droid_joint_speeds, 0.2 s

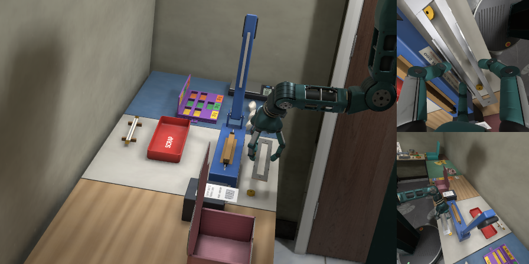R joints -28 -12 100 -39 -73 -105, 339 39 80, 4 3 -100, -77 64 -1, 58, tips 0 -34 152, 37 21 153, -30 17 152. Torso joints 835. Base. Camera -256 1691 938, 40 -81 -42, -87 -49 11

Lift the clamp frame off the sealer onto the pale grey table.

[-0.08, -0.20, -0.47, -0.14, 0.40, 0.39, 0.71, 0.000, 0.000, 0.000, 0.000, 0.000, 0.000, 0.000, 0.000, 0.000, 0.000, 0.000, 0.000, 0.00]
